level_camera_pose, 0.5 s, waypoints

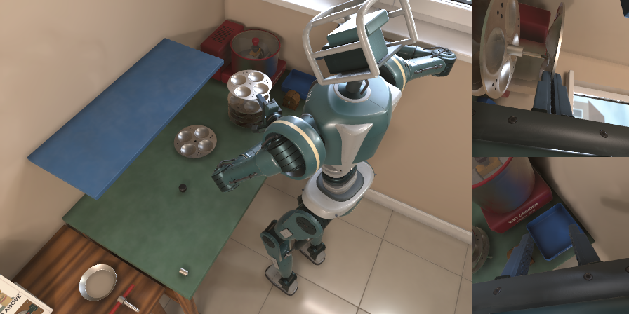R 386 999 1305, -45 70 56, 80 3 60, 51. L 95 1034 1071, -40 -2 91, 1 -100 -2, 2. Base. Camera 1242, 0 80 60, 100 0 0
R597750576455570556580503560051 L524759518460498591501400498002 B500500500

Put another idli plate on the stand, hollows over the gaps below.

L524760518460498591501400498000
